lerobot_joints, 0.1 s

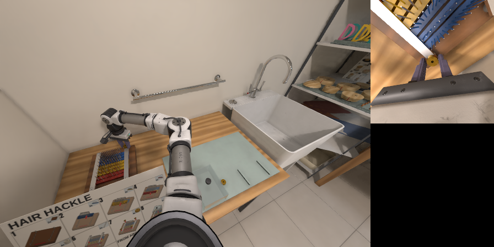R joints 15 87 -94 79 88 -86 -94, 780 253 826, 0 0 -100, 37 93 0, 31. Torso joints 620. Base. Camera 253 -15 1419, 74 -14 -66, -18 -98 0
{"j1.pos": 14.8, "j2.pos": 86.6, "j3.pos": -93.5, "j4.pos": 79.5, "j5.pos": 87.5, "j6.pos": -85.9, "j7.pos": -93.7, "grip.pos": 28, "t1.pos": 620.1, "forward.pos": 0.0, "left.pos": 0.0, "turn_left.pos": 0.0}

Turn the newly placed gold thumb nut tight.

{"j1.pos": 14.9, "j2.pos": 87.2, "j3.pos": -94.0, "j4.pos": 79.8, "j5.pos": 88.1, "j6.pos": -85.3, "j7.pos": -124.0, "grip.pos": 28, "t1.pos": 619.6, "forward.pos": -0.1, "left.pos": -0.1, "turn_left.pos": 0.0}
